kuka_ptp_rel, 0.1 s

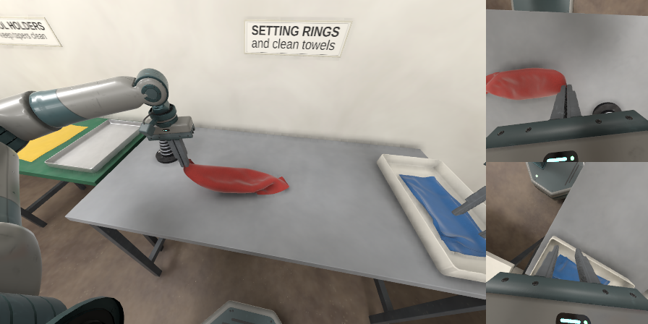R joints 108 82 -88 125 -77 105 -69, 414 -454 998, 0 0 -100, 92 40 0, 42. L joints 95 58 -86 119 96 -92 74, 524 295 943, 5 -5 -100, -21 98 -6, 3. Torso joints 620. Base. Camera 136 15 1351, 72 14 -68, 18 -98 0

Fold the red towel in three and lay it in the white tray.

L: PTP_REL {A1 -0.52, A2 0.54, A3 -0.30, A4 -0.31, A5 -0.55, A6 -0.33, A7 -0.90}
L: GRIP(4.4)
